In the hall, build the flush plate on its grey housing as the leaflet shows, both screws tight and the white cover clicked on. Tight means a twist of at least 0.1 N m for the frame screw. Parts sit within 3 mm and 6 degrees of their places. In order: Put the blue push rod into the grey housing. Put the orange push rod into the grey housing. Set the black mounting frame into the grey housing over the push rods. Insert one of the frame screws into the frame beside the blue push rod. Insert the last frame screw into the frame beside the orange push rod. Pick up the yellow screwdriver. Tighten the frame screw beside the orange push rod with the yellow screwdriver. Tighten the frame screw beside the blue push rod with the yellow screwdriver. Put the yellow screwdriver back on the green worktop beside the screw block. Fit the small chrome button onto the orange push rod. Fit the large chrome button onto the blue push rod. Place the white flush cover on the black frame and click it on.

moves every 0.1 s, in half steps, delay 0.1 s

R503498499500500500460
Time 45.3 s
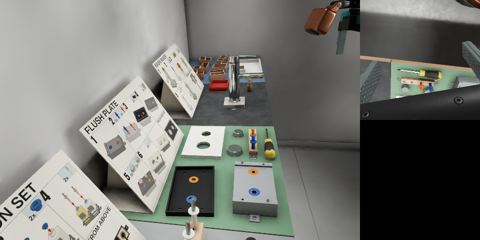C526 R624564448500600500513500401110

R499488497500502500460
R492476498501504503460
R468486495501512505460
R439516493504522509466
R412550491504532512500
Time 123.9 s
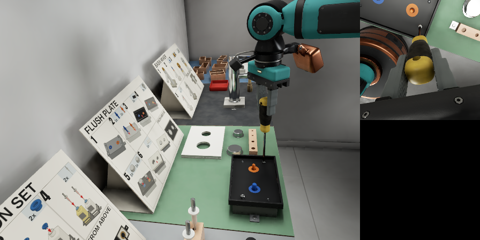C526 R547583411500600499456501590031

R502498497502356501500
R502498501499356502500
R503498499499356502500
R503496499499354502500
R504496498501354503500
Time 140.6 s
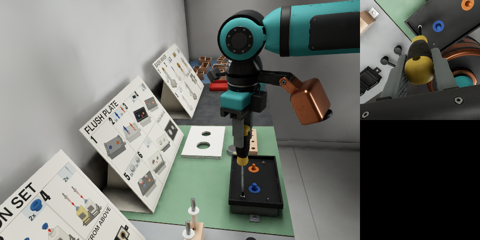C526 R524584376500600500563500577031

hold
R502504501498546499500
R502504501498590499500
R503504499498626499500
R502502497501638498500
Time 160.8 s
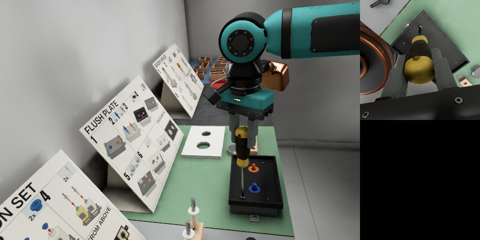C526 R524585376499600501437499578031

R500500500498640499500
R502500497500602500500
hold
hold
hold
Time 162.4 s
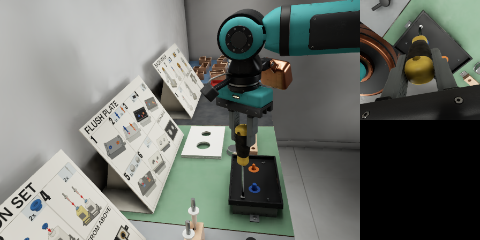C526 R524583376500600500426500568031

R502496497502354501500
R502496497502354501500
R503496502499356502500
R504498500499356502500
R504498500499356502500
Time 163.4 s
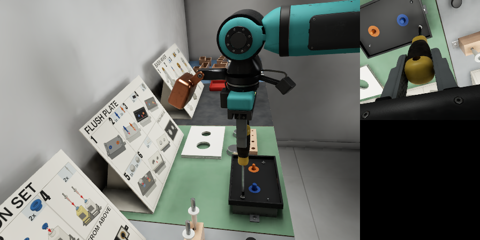C526 R524583376501600500476500403031

R504496500499356502500
R501496498500356500500
R501496498500356500500
R501498498500356500500
R503498499500356500500
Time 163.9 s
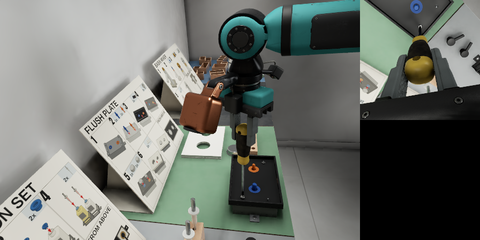C526 R524583376500600500571501430031

R503498499500354500500
R499498497501362498500
R499504497501400498500
R499510497501454498500
R504510498500526500500
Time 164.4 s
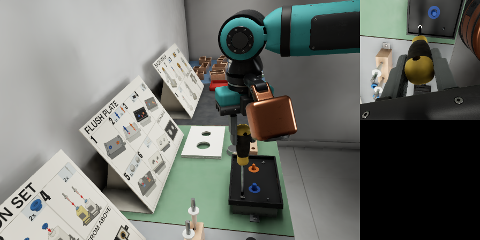C526 R524584376499600500600501510031

R504506498500586500500
R504504498500624500500
R502502501498640499500
R502502501498644499500
R504502498500646500500
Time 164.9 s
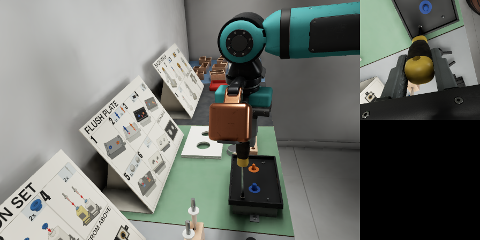C526 R524585377500600500587500451031

R505502499500646500500
R506502494502646501500
R504502498500646500500
R500502496501648498500
R503502499498648499500
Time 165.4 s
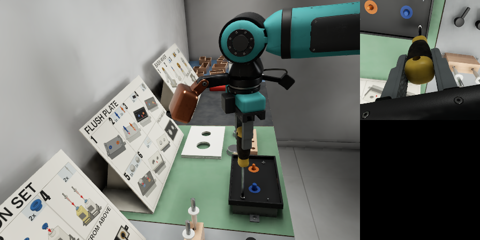C526 R524585376499600500503500400031

R505502496500648500500
R504502498500646500500
R501502494501646498500
R499502497499646497500
R503502499498646499500
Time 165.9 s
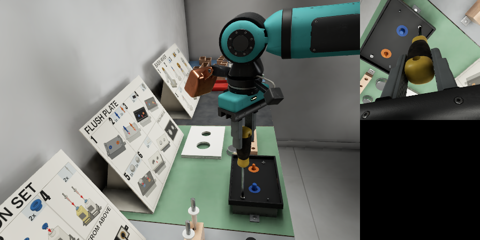C526 R524585376499600500415500447031

R501502498498646499500
R502502497500646500500
R499500497499646497500
R503500499498646499500
R501500498498648499500
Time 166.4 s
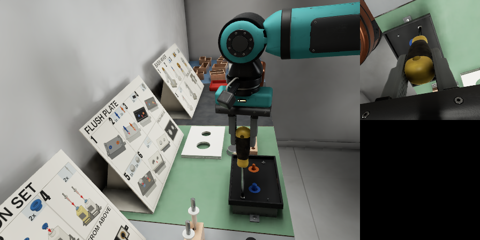C526 R524585376500600500411500546031

R502500497500648500500
R502500497500648500500
R500500500498638499500
R504500500497600501500
R500500500498556499500
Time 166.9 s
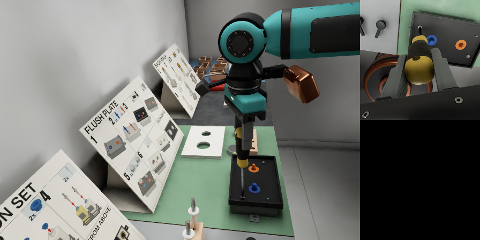C526 R524585376500600501484499599031

hold
hold
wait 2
R504494498
R505488499499492502500
R505486499499454502500
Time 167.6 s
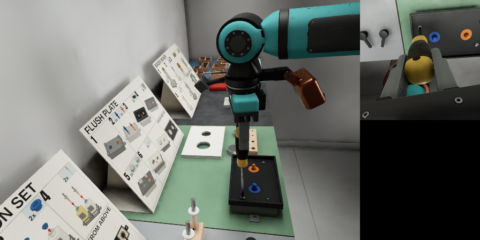C526 R524585376500600500508500600031

R504486498499410502500
R503492495502374501500
R502496497502360501500
R504496498502356501500
R504496498502356501500
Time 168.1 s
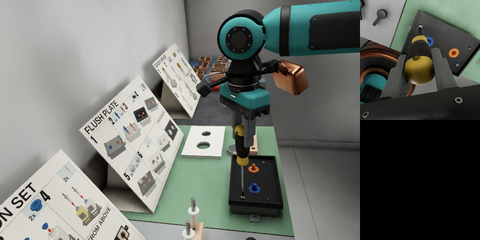C526 R524583376500600499450500587031

R504496498502356501500
R502498497502356501500
R504498498502356501500
R501498498500356500500
R504496500499356502500
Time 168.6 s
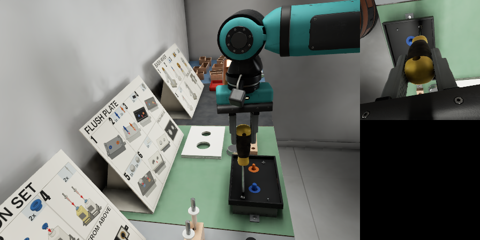C526 R524583376500600500400500502031

R504496500499354502500
R504496500499354502500
R502496501499354502500
R499496497500356500500
R501496498500356500500
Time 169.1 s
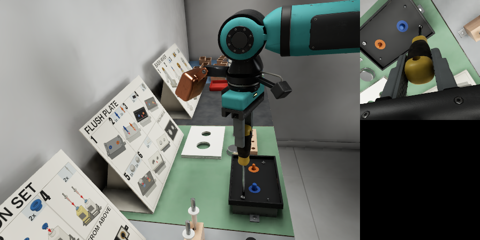C526 R524583376500600500448500415031

R502496497500356500500
R504496500499356502500
R504498500499356502500
R503498499500354500500
R501498498500354500500
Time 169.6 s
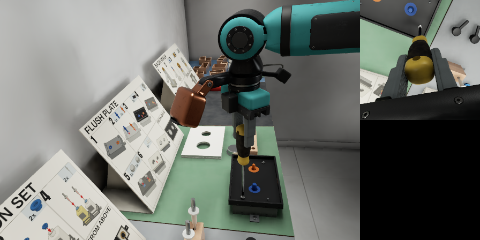C526 R524583377500600500546500411031

R501496498500354500500
R499496502498356499500
R501498498501364498500
R499506497501402498500
R500512496501452498500
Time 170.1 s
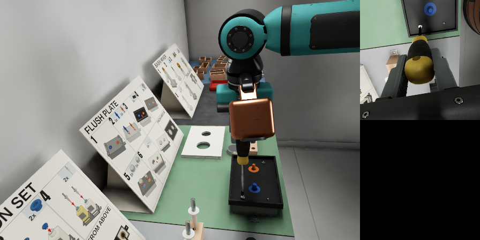C526 R524583377499600500600501494031

R504510498500526500500
R503506499500586500500
R503504499500624500500
R504502498500640500500
R504502498500644500500
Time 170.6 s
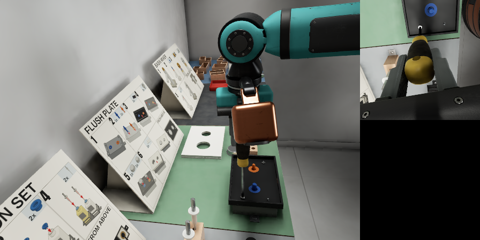C526 R524585377500600500598500479031

R504502498500646500500
R504502498500646500500
R504502498500646500500
R504502498500648500500
R505502496500648500500
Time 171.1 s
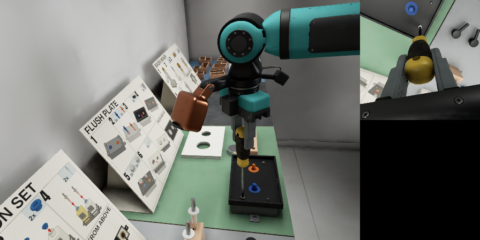C526 R524585377500600500533500406031

R505502496500648500500
R505502496500646500500
R503502499498646499500
R502502497498646499500
R502502497498646499500
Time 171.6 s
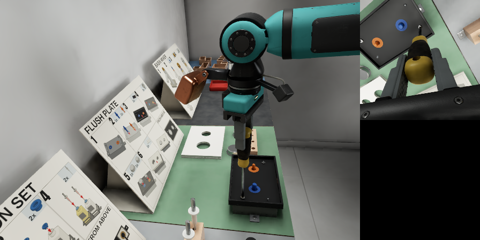C526 R524585376499600500435500424031

R499502497499646497500
R501502498498646499500
R501502498498648499500
R502500497500648500500
R503500495500646500500
